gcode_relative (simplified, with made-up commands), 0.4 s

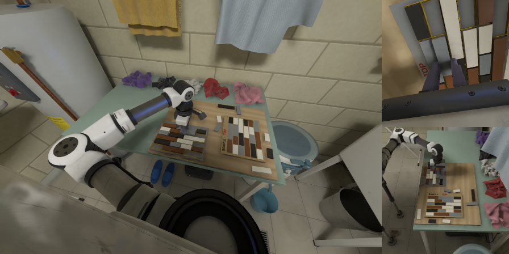R 623 178 830, 0 0 -100, -100 -8 0, 22. Base. Camera 244 24 1323, 62 20 -76, 31 -95 0

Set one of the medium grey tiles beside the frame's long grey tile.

G91 G1 X0.0 Y0.1 Z-8.4 A0.0 B0.0 C0.0 S37.2
